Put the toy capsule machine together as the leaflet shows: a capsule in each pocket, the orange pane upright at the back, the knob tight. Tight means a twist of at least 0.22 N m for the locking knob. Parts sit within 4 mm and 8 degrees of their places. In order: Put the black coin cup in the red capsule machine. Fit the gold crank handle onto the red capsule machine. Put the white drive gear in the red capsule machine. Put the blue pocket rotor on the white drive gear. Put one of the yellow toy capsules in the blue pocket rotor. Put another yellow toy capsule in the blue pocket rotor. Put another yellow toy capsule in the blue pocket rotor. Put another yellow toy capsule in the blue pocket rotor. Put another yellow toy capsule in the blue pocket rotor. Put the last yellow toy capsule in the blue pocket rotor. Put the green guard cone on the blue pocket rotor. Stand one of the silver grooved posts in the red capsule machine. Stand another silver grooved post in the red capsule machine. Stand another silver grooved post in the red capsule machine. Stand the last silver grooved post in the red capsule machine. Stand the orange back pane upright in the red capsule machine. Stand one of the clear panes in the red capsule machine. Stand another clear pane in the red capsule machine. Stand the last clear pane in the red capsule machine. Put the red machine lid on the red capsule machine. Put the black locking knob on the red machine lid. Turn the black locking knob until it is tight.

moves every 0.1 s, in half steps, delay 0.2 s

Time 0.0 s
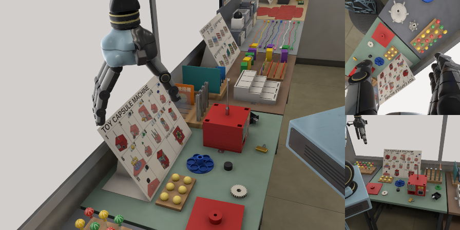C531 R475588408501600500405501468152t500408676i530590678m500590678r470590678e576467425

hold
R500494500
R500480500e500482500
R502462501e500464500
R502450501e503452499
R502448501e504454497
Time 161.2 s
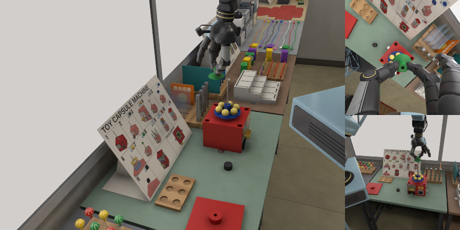C531 R533617517485599500471495596013t500481675i530595676m500518678r470597676e617468479

R501500498
hold
hold
R522502506
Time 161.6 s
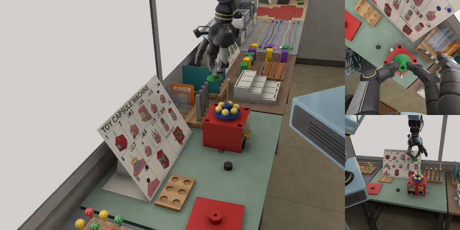C531 R532617512485599500471496596013t500481675i530595676m500518678r470597676e615467477

R545504514
R559504517
R553504516502500501500
R538506510
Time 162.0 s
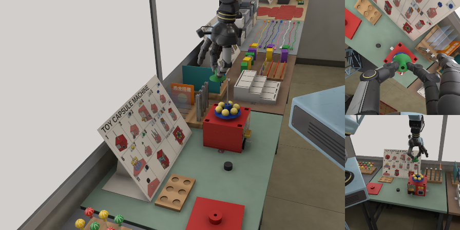C531 R536617513486599500471496596013t500481675i530595676m500518678r470597676e618466477

R524506507501500498500
hold
hold
hold
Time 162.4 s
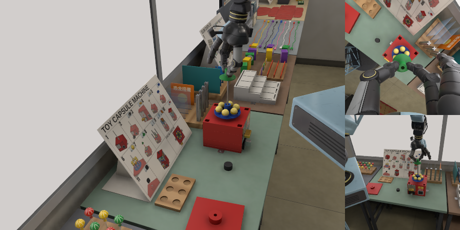C531 R544618516485599500471495596013t500481675i530595676m500518678r470597676e623466477

hold
hold
R502500501
hold
R500504500
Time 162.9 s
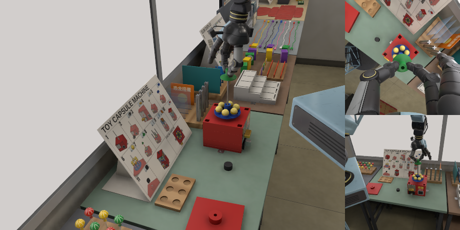C531 R544618516486599500471495596013t500481675i530595676m500518678r470597676e623466477

R500508500
R500510500
R500510500
R501510498
R500510500e504508509
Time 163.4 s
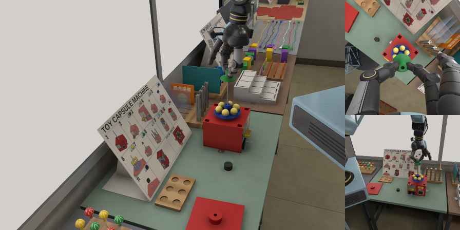C531 R544619516486599500471495596013t500481675i530595676m500518678r470597676e622466478

Re506506506
R502502501
hold
hold
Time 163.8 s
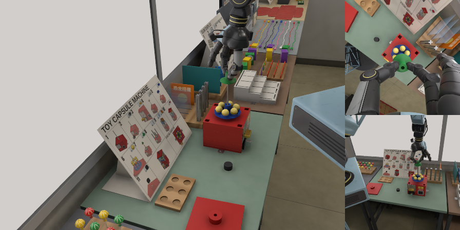C531 R544621516486599500471496596013t500481675i530595676m500518678r470597676e622468479

R500516500
R500534500
R500554500
R500562500
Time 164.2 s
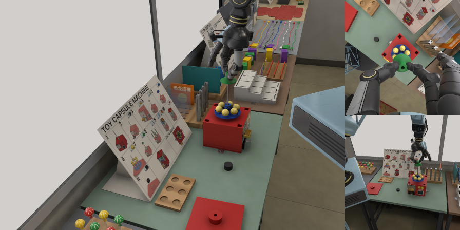C531 R544622516486599500471495596013t500481675i530595676m500518678r470597676e622468479

R502568501
R500566500502500501500
R500558500
R500550500
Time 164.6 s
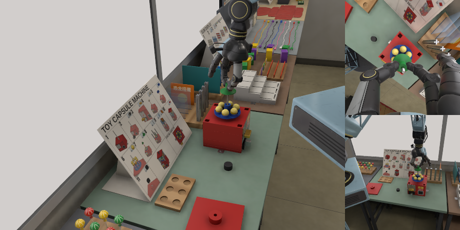C531 R544634516486599500471496596013t500481675i530595676m500518678r470597676e616474486

R500536500
R501526498t500519492m500470486
Rt500507497m500489496
R501504498t500499500m500500501
